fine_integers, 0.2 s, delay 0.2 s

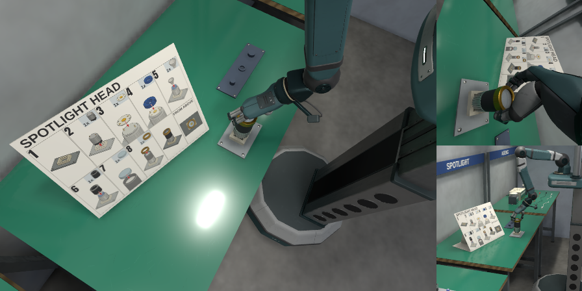R 389 148 132, 23 -20 -95, 70 72 1, 62, tips 15 8 124, 24 85 126, 6 85 125. Camera 345 534 757, 11 -39 -92, -89 -45 8
38935,14800,13171,10733,26400,-1460,6190,1527,817,12422,2394,8519,12564,642,8494,12520

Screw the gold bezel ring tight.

38600,14955,13009,4103,23415,-1600,6205,1546,851,12423,2391,8538,12564,639,8511,12524
